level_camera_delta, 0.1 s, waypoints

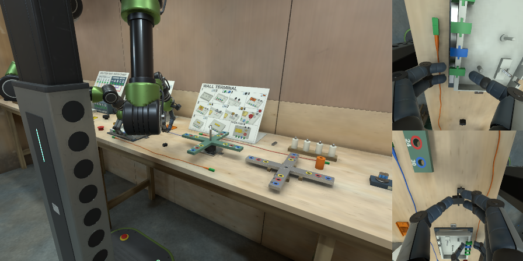R -137 320 984, 1 100 0, -50 0 -87, 15, tips 0 -17 145, 12 15 146, -12 17 147. L -366 384 1087, 2 100 2, 59 -3 81, 37, tips 0 28 129, 12 -27 130, -12 -26 131. Base. Camera 412, 0 32 95, 100 0 0

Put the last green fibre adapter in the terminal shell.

R500500500500500500486t500504498i500498499m500495499 L501490500500501500500t500500500i500500500m500499500 B500500500
